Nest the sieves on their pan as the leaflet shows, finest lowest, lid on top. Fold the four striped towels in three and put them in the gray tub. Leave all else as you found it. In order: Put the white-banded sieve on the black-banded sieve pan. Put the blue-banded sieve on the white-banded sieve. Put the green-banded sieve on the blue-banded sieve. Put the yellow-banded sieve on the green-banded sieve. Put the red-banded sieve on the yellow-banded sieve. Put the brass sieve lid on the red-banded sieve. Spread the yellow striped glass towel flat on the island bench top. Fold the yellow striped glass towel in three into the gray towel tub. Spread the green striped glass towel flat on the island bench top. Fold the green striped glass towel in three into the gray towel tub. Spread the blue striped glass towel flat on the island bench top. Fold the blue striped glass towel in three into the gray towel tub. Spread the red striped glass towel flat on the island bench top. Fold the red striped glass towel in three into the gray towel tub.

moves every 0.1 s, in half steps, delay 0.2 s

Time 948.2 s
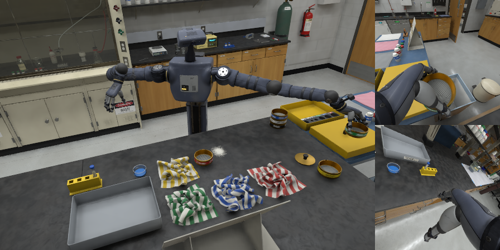C532 R387659575500600500452500412096t515488623i521606624m504606625r487607622l472604602e360640662 L722685528519581445406500467096t514512623i522396625m504397625r487400621l472403606e626651597

L499498508
L493496512500502500500
L489494511500504500500
L489496513500504500500
L489496511500504500500
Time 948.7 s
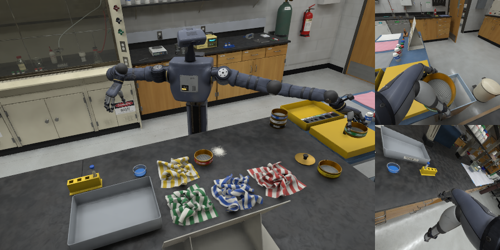C532 R387660575500600500452500412096t515488623i521606624m504606625r487607622l472604602e360640662 L722685529519581445405500468096t514512623i522396625m504397626r487400621l472403606e628652601

L484498503500506502500t501463504i496518503r502508501
L482500503500506502500
L485500507e506498531
L489496513502504500500e506500529
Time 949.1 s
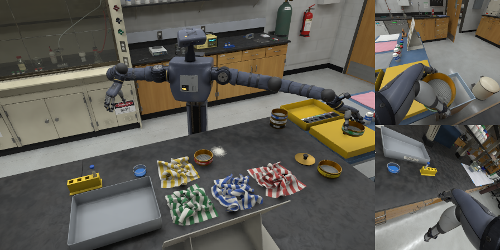C532 R387659575500600500452500412096t515488623i521606624m504606625r487607622l472604602e360640662 L719684531517581444404500471096t514512623i521396625m504397626r487400621l472403606e631650609

L489492511e505508520
L489494511500504500500
L489494511500504500500
L489496511500504500500t498463504i498518504
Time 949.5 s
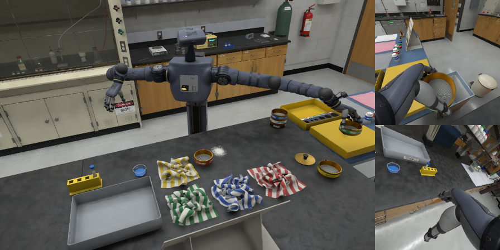C532 R387659575500600500452500412096t515488623i521606624m504606625r487607622l472604602e360640662 L716684533515581444404500474096t516511623i520396625m504397625r487400622l472403606e632651615

L489496509500504500500
L489496511500504500500
L485496513500506500500
L468492526500512500500
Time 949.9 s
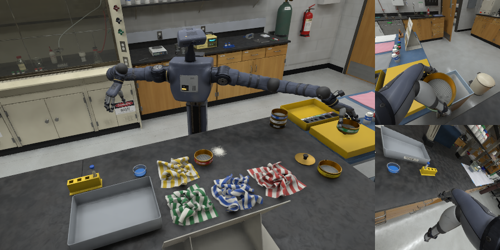C532 R387659575500600500452500412096t515488623i521606624m504606625r487607622l472604602e360640662 L714683535513581443403500477096t516511623i521396625m504397626r487400621l472403606e632656619

L451486542500516500500
L444484552500518500500t497463504
L442482552500520500500
L440484550500522500500
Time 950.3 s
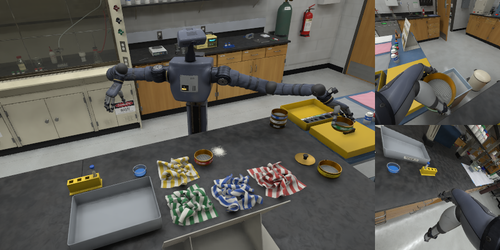C532 R387660575500600500452500412096t515488623i521606624m504606625r487607622l472604602e360640662 L708682539510581443401500483096t515512623i521396625m504397626r487400622l472403606e631666627

L440486550500522500500
L440486548500520502500e480530551
L440484548500520502500
L440484550502522500500
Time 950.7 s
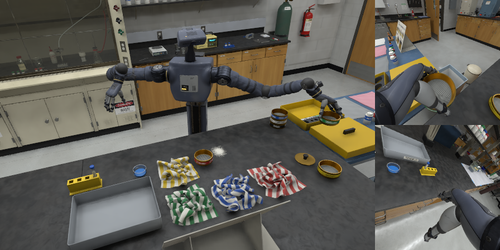C532 R387659575500600500452500412096t515488623i521606624m504606625r487607622l472604602e360640662 L694677552501581442400501499096t514512623i521396625m504397626r487400621l472403606e626677638

L442486546502522500500
L453488537500518502500
L468492526500512502500t500463504r502509502
L483498513500508502500
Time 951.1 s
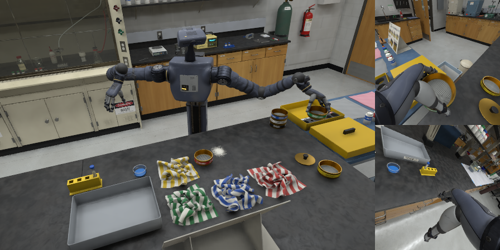C532 R387659575500600500452500412096t515488623i521606624m504606625r487607622l472604602e360640662 L681674563493582443401501514096t514512623i521396625m504397626r487400621l472403606e622683648

hold
Lr502507501
hold
L496498502
